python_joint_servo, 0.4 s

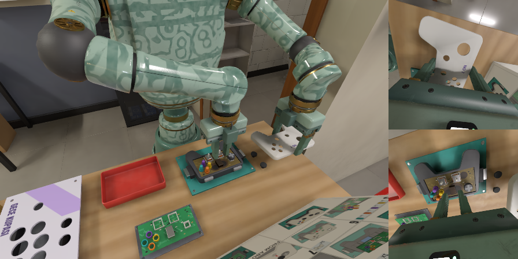R joints 87 9 -107 90 -123 85 -121, 419 7 902, 0 0 -100, 0 100 0, 24. L joints 53 35 -55 99 102 -125 4, 466 201 916, 0 0 -100, 100 0 0, 79. Torso joints 375. Base. Camera 730 -198 1302, -71 28 -65, 38 92 -2
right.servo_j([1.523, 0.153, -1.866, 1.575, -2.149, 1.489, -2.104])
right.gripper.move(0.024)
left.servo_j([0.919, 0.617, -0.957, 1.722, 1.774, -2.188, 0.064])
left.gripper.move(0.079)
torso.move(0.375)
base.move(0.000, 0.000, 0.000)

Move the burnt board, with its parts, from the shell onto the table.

right.servo_j([1.512, 0.154, -1.871, 1.571, -2.157, 1.476, -2.101])
left.servo_j([0.917, 0.619, -0.957, 1.723, 1.773, -2.187, 0.064])
left.gripper.move(0.069)
